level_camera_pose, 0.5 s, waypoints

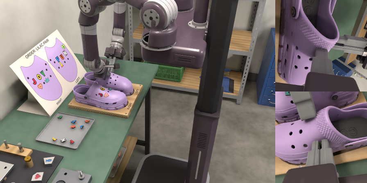R -156 803 1320, -20 69 -70, -95 5 32, 5. L -167 782 1252, 20 71 67, 20 -70 68, 0. Base. Camera 903, -1 58 81, 100 1 0
R461701580480569430405505532005 L458695563520571567520430568000 B500500500

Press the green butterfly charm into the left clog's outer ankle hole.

R460701577493568427403513521007 L458697564520571567520430568000
